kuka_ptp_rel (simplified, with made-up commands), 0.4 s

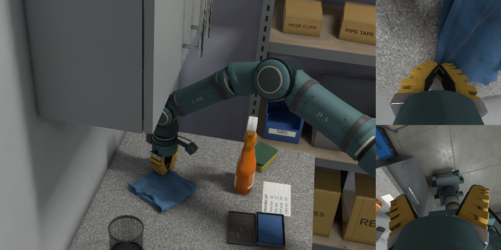R joints -43 37 -9 104 -14 52 44, 459 75 248, 0 0 -100, 0 -100 0, 87. L joints 55 54 -34 62 27 52 163, 259 778 19, 0 0 -100, -93 36 0, 0. Torso joints 185. Camera -905 384 1058, 78 22 -59, 31 -95 5

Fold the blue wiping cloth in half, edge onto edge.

L: PTP_REL {A1 0.37, A2 -0.01, A3 0.05, A4 -0.09, A5 0.06, A6 0.06, A7 -0.34}
